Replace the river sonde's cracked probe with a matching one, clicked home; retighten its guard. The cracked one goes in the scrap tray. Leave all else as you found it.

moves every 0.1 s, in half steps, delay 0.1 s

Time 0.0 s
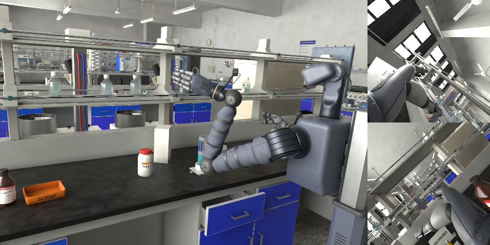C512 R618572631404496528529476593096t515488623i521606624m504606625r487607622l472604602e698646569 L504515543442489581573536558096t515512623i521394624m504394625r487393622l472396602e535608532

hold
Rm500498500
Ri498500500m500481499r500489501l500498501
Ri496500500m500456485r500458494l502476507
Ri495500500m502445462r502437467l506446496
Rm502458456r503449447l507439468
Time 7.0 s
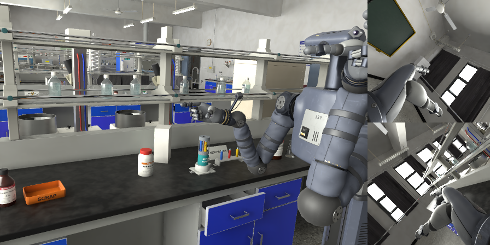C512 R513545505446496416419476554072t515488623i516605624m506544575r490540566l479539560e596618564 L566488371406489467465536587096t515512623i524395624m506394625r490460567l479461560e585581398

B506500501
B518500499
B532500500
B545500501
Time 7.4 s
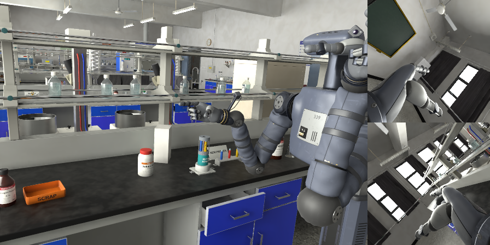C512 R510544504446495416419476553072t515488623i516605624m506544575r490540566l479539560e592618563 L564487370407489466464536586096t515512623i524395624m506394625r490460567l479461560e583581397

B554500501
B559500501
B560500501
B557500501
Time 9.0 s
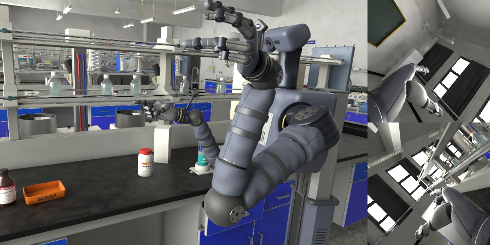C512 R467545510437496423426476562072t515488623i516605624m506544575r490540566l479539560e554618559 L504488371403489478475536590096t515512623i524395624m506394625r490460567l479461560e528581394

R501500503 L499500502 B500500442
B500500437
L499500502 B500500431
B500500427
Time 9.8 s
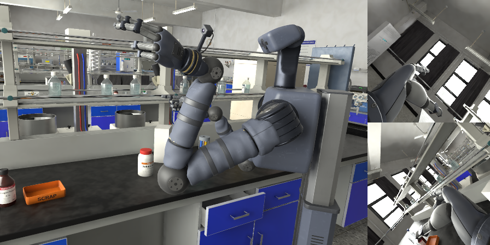C512 R487545563411496455457476587072t515488623i516605624m506544575r490540566l479539560e586618572 L465488420402489518513536592096t515512623i524395624m506394625r490460567l479461560e497581430

B500500416
L502500501 B500500415
B500500415
B500500416
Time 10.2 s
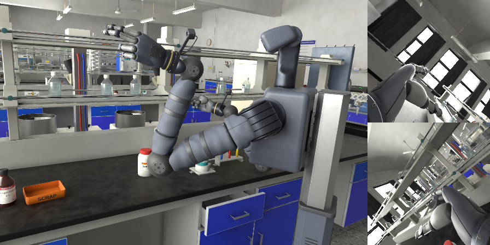C512 R510545589402496478480476595072t515488623i516605624m506544575r490540566l479539560e607618573 L453488456410489542536536586096t515512623i524395624m506394625r490460567l479461560e486581458

B500500418
B500500421
B500500424
B500500427
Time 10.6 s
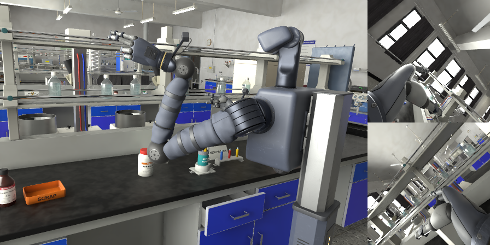C512 R537545608400496503504476597072t515488623i516605624m506544575r490540566l479539560e628618569 L450488493423489563556536575096t515512623i524395624m506394625r490460567l479461560e483581487

B500500431
B500500437
R498500499 B500500442
L499500497 B500500448
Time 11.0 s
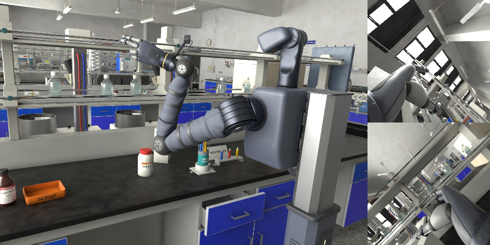C512 R563545619403496523523476594072t515488623i516605624m506544575r490540566l479539560e645618562 L454488524437489577569536562096t515512623i524395624m506394625r490460567l479461560e485581512

B500500454
L499500497 B500500461
R498498499 B500500467
B500500474
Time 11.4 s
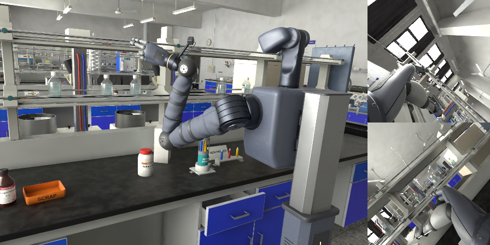C512 R581545623407496535535476590072t515488623i516605624m506544575r490540566l479539560e655618555 L460488543448489585577536552096t515512623i524395624m506394625r490460567l479461560e490581528

L499498497 B500500482
R498500499 B500500490
L498500496
hold
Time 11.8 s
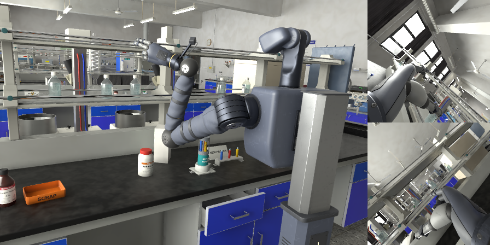C512 R587545624408496540540476589072t515488623i516605624m506544575r490540566l479539560e658618552 L463487549452489587580536549096t515512623i524395624m506394625r490460567l479461560e492581535

hold
hold
hold
R501502503502500494500t500505501i500495501 L503506507496504502500t500495501i500508501m500505500
R501506506504498486500t500512501i500489501 L505514515491510506500
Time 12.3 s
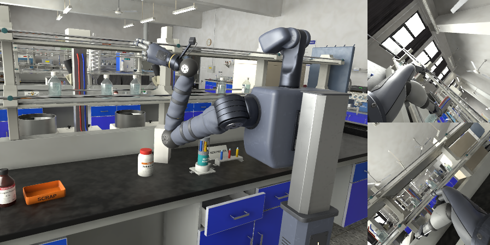C512 R587545624408496540540476589072t515488623i516605624m506544575r490540566l479539560e658618552 L463488549452489587580536549096t515512623i524395624m506394625r490460567l479461560e492581534

R502512508505496477500t500512501i500488501 L509524527483516511500i500507501m500505500
R502516511508496469500t500513500i500487500 L511532538479520515500t500494500i500502500m500505500
R501518510510494466500t500512500i500487500 L513536542475524517500t500498501m501500500
R500518512511494464500t500513500i500487500 L513536542475524517500t500487502i500506501m500505501r500500498l500500499
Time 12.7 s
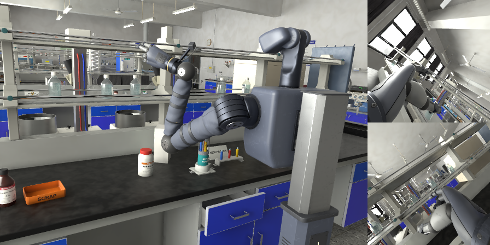C512 R587548625408509538533467588052t515501624i516592625m506544575r490540566l479539560e667614558 L465493554462496592581547536089t515506624i524403626m506400625r490460567l479461560e492586530

R500518512511494464500t500513500i500487500 L513536542475524517500t500498500i500500499m500503500r500500499
R501518513511494464500t500511500i500488500 L513538542473524516500t500488501i500505501m500507500r500500499l500500499
R501520513510494463500t500510500i500488500e556448539 L515538543473524516500t501476499i499511501m500513499r500500497l500500497
R500522512511494464500t500509500i500496500e551446535 L515536543476526515500t500504499i500498500m500499500r500500501l500500501
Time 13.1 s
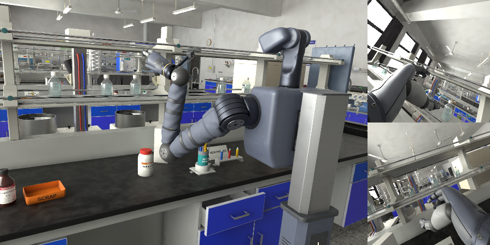C512 R587553628411530535518453586028t515517624i516575625m506544575r490540566l479539560e679606565 L468501564479511597578562511078t515498625i524406626m506405625r490460565l479461559e491592521

R500522512511492464500t500508500i499496500e544448531 L516538541476526515500l500500501
R500522512511490464500t500502499i500495499l500500499e536450528 L516538541475524517500r500500502
R500522512512490467500t501515496i502480495m500500497r500500498l500500498e533450526 L518538542475524517500
R500522512512490467500t500504499i500496499m500500499r500500499l500500499 L518538542475524517500
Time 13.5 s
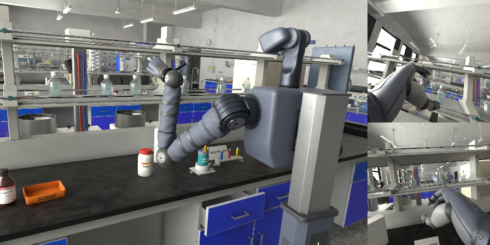C512 R587558630420550534499444583015t515526624i515568625m506544574r490540566l479539560e689594572 L473510573494527596569570484081t515500625i524405626m506404626r490460566l479461559e488595513

R499524513513490465500t501519495i502485495m500500498r500500498l500500499 L520538542475524517500t500501500
R500526512513488465500t499494502i498509503m500500502r500500501l500500501 L522538540475524517500
R500528512513486468500 L522540540475526517500
R498528511513486468500 L522540540476526515500
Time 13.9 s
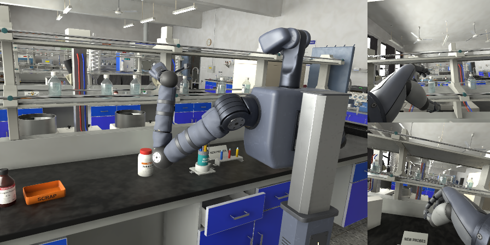C512 R587564633433566533478439576000t516538621i517555622m506544573r490540565l479539559e694584577 L478519582506545589555573459083t515503624i524404626m506404625r490460566l479461559e484593508

R498528511513486468500 L524540540476524515500
R498530511513484468500i500502500 L527542539475524517500
R499532513514484471500 L528542537475524517500
R500532512514482471500 L531544537475524517500
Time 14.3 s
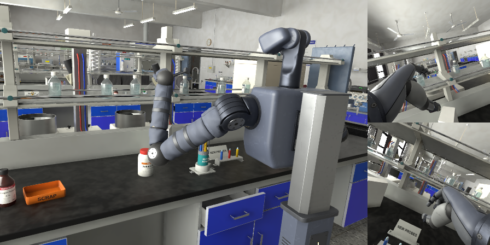C512 R588571635446577534455440567012t515527624i515565625m506544575r490540566l479539559e697577580 L483529590515562577536569437084t515503624i524404626m506404625r490460566l479461559e480590506

R498532511514482471500 L532544535475524517500
R500534512514482471500 L534546536473524516500
R498536511516480472500 L538548534474524514500
R498536511516478472500 L541550532476524515500
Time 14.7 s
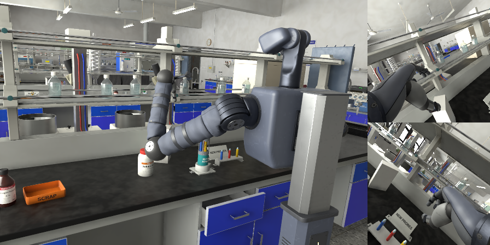C512 R588579638460584536435446553013t515527624i515566625m506544575r490540566l479539560e697572583 L491539597519578560515559420084t515503624i524404626m506404625r490460566l479461559e477585508

R500538512516478472500 L545552529475524517500
R500538512515478474500 L550554525475524517500
R499540509514476475500 L558558521475524517500
R499542509515476477500 L566564516475524517500
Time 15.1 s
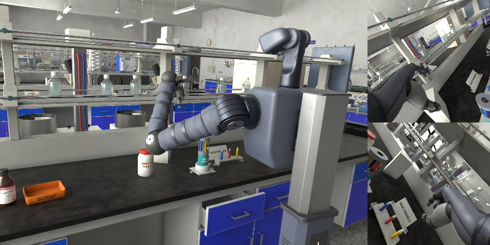C512 R588587641471587540417457536013t515527624i515566625m506544575r490540566l479539560e696569586 L500551603517590541493543410084t515503624i524404626m506404625r490460566l479461559e478581514

R500542512515476477500 L571568512476524515500
R500542512515474477500 L574570510476524515500
R501542510515474477500 L577570510475524517500
R501544510515474477500 L578570508475526517500
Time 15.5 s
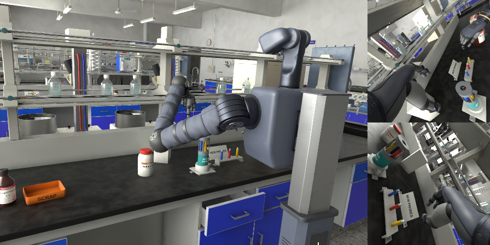C512 R588596643479587545406470515013t515527624i515566625m506544575r490540566l479539560e694567588 L515566605511597521472523407084t515503624i524404626m506404625r490460566l479461559e481581520

R501544510515474477500 L574572507477526514500
R501542510517474478500 L564570508480528513500
R501542510516474479500 L540562504487530508500
R499542509513476480500 L517554499495532504500
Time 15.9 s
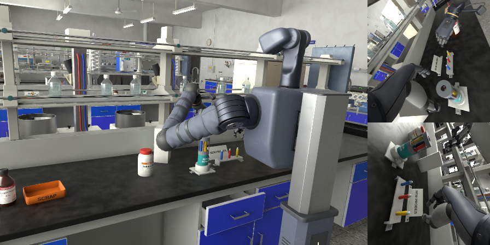C512 R589606646485585551401486494013t515527624i515566625m506544575r490540566l479539560e691567590 L530582606502600502452503412084t515503624i524404626m506404625r490460566l479461559e487582528

R498530506510482485500 L504550498500534500500
R500518504507488490500 L498546499500532500500
R501510503503492495500 L498536499500524500500
L500524500500516500500
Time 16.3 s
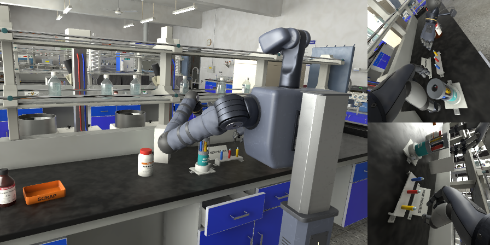C512 R589612648487582556402499479013t515527624i515566625m506544575r490540566l479539560e688567592 L532593606500600500432500427084t515503624i524404626m506404625r490460566l479461559e489585527

L502512501500510500500
R501500498 L500504500
R501500498501500498500
R500500500 L498500499
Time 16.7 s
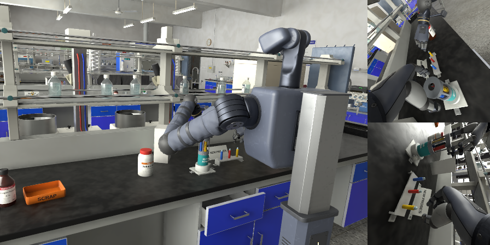C512 R589613648487582556403499478013t515527624i515566625m506544575r490540566l479539560e688567592 L533596606500600500426500433084t515503624i524404626m506404625r490460566l479461559e489586527

hold
hold
hold
L505502496t500492500i500508500m500508500
L506502494t500488500i500511500m500512500
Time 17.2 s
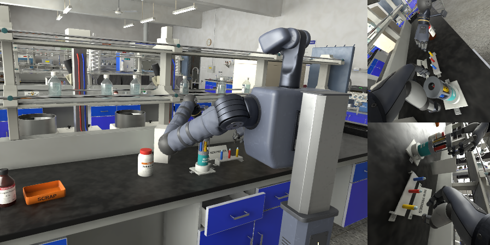C512 R589613648487582556403500478013t515527624i515566625m506544575r490540566l479539560e688567592 L532597606500600500426500433084t515503624i524404626m506404625r490460566l479461559e489586527

L503502495t500489500i500511500m500512500
Lt500489500i500511500m500512500
L500500500500496500500t500491500i500504500m500505500
L500498500500492500500t500497500i500505500m500505500
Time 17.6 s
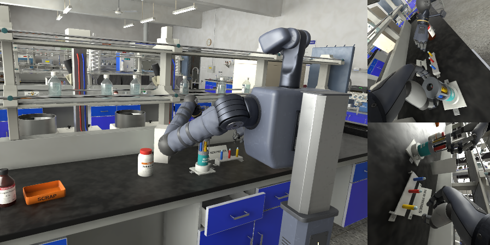C512 R589613648487582556403500478013t515527624i515566625m506544575r490540566l479539560e688567592 L533597605500600500426500433058t515490625i524417626m506417626r490460566l479461559e489586526

L500498500500480500500t500494500i500504500m500504499
L502500501500464500500t502476496i499513498m500512497r500499498l500500498
L501500498500436500500t504459489i498520496m500519494r500500497l501500497e509522487
Re502492501 L501500498500412500500t507454485i498522495m499521493r500500497
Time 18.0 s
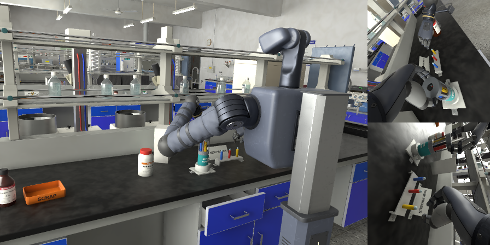C512 R589613648487582556403500478013t515527624i515566625m506544575r490540566l479539560e688567592 L533597605500600499437499422051t513488625i524421626m506422625r490460566l478461559e489587525

L500500500502400501500t513454485i497523495m499524492r500500497l501499497
L499498502502396501500t517461489i496520496m499521494r500500497
L501498503500396500500t519469493i495517497m499517496r500500497l500500498
L503500502500400500500t516477496i496513498m499513497r500500497l500500498
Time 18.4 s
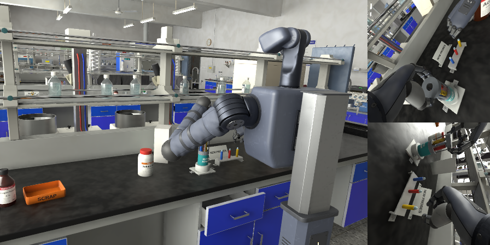C512 R589613648487582556403500478013t515527624i515566625m506544575r490540566l479539560e688566592 L533597605500600500501500400048t508485624i526422625m507422625r490460562l479460555e494592525

L508500503500420500500t510483498i497510499m500507499l500500498
L509500504499444502500t506486498i498507499m501504499r500499497l500499498
R503500502 L511500505499470502500t504489499i499506499m501502499l500499498
Lt503491499i499505499m501502499
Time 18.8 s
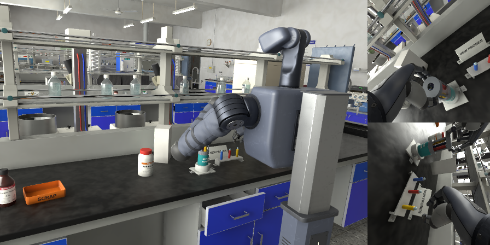C512 R588613647487582556403500477013t515527624i515566625m506544575r490540566l479539560e688566592 L532597604500600500557500418050t516488625i523422626m505424625r490460558l479460553e504594533

Lt503486499i500507499m501505499r499498499
Lt505477497i499512499m501510498r499498500l500500501
L508500505500504500500t504478497i499511499r500499500
R502502501 L510498511500516500500t502493500i500503500m500503500r500501500l501500500
